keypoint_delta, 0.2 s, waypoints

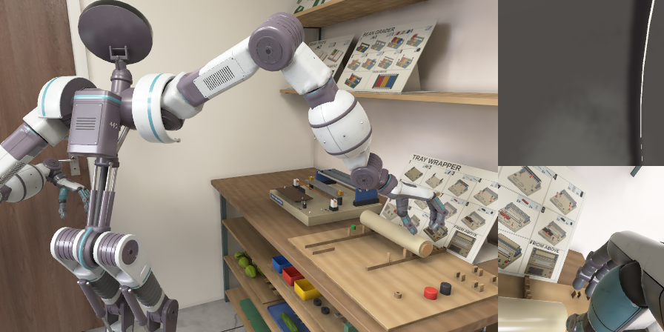R 513 441 994, 31 95 -4, 94 -31 -11, 37, tips 21 29 154, 33 86 155, 9 86 154. L -773 553 1471, 17 89 -43, -98 19 2, 93, tips 21 -1 153, 30 -115 154, 6 -115 154. Base. Camera 1397, -1 24 97, 100 2 0

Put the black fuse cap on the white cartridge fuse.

R514510445488500500481509497t500500500i500500500m500500500 L500500500496501500505500500t500500500i500500500m500500500 B500500500
